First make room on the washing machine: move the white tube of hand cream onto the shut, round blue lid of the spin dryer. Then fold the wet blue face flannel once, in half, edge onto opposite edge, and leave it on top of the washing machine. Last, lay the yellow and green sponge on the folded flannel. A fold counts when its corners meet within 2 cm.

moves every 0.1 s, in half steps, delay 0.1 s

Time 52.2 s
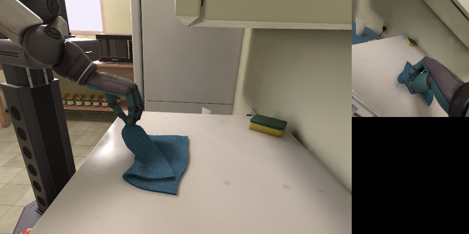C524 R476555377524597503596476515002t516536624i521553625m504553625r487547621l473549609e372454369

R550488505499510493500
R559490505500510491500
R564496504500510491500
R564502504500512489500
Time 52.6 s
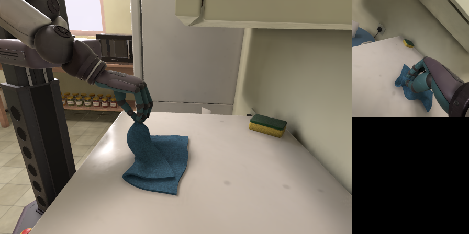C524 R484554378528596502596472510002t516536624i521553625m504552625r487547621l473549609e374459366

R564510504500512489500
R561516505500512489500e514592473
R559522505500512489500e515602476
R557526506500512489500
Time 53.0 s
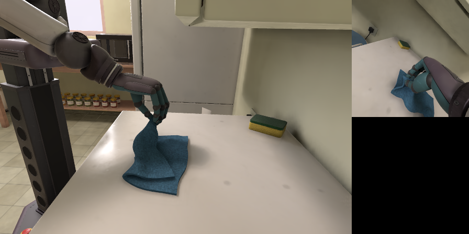C524 R495556378533594501594467504002t516536624i521553625m504552625r487547621l473549609e377472362

R552532506499512488500
R545534503499512488500
R534536502499510488500
R523530502500508491500
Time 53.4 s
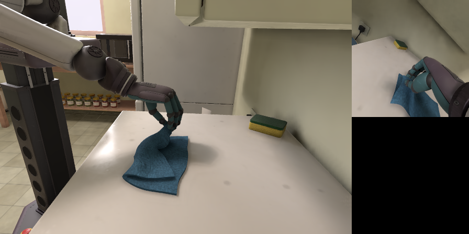C524 R503561378538592498592462498002t516536624i521554625m504552625r487547621l473549609e379490360

R512524503
R505514502
hold
hold
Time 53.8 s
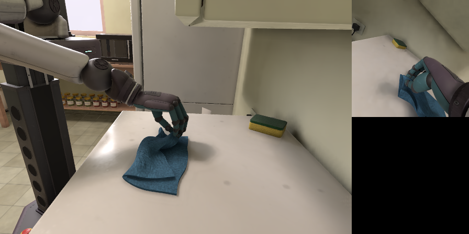C524 R506565378541591497591459495002t516536624i521554625m504552625r487547621l473549609e378497361

hold
R498498499m501495498
R496496498t500508497i500497498m500501499r499507501l498507501
R495494498t499493500i500511500m500512500r499517502l497515502
R492494499t499483501i500521501m500516500r500525501l500526500
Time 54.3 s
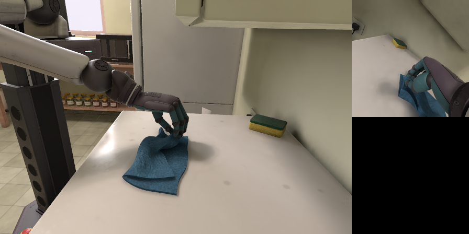C524 R506565378541591497591459495003t516537624i521555625m504554625r487551622l471553610e378497361

R491492500t499480501i500520500m500519500r500517500
R491492500501500503500t500487501i500511500r501508498
R491492500500500504500t500494500r501505499l501505499
R491494500499500506500
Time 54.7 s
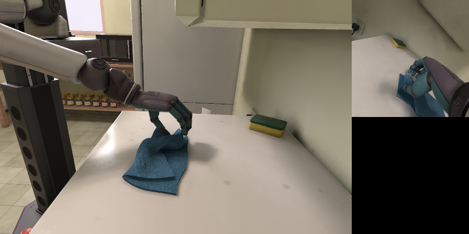C524 R504564378541591498591459495041t515519625i521575626m504574625r487572622l472576609e378494361

R490496502499500506500
R487494501499500506500
R483494503501500507500t499500500r500501500
R479496502t500501500
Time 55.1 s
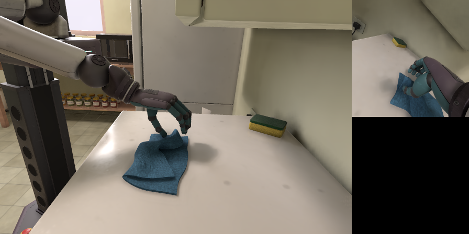C524 R503563377537593497593463495043t515517625i521575626m504575625r488575622l472578609e379489360

R475498502499500506500
R471500500499500506500
R469502501499500506500
R468504503501500507500
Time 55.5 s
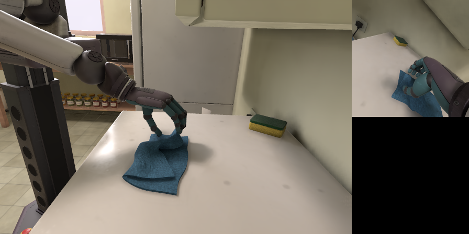C524 R499563377534594497594466495042t515518624i521575626m504575625r488576622l472578609e377485361

R471504502501500507500
R475500502501500507500
R481492503499500506500
R487480501500500509500
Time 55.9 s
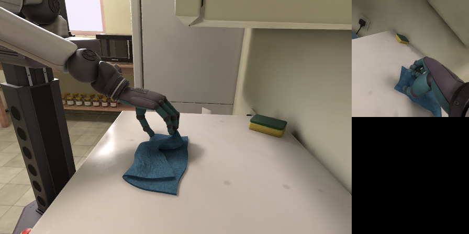C524 R494564377531595498595469495042t515518625i521575626m504575625r488576622l472578609e376480361

R494468493500500511500
R499460482500500515500
R505462469502500516500
R509466460501500518500
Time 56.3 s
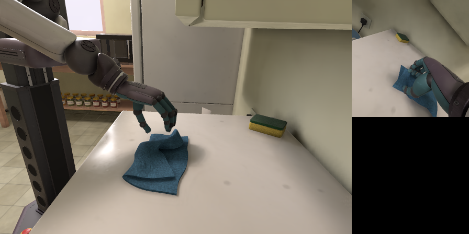C524 R493559376525597498597475495042t515518625i521575626m504575625r488576622l472578609e383464363

R510474463501500513500
R509480471500500509500
R503488484500500504500
hold
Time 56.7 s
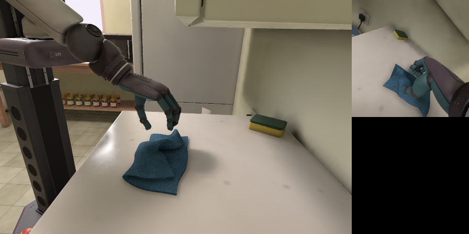C524 R495555370517598499598483495042t515518625i521575626m504575625r488576622l472578609e392450368

hold
hold
hold
R501500498500504500500
R500500496502512501500
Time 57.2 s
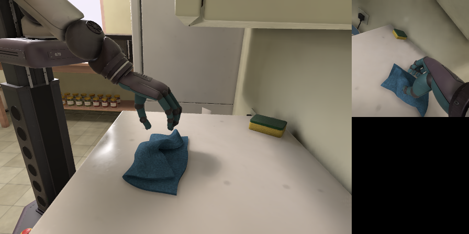C524 R494555369517599499598483495042t515518625i521575626m504575625r488576622l472578609e393450368

R503498488504524500500
R504498482507536499500e476536485
R505498478508542497500
R504500476510546498500
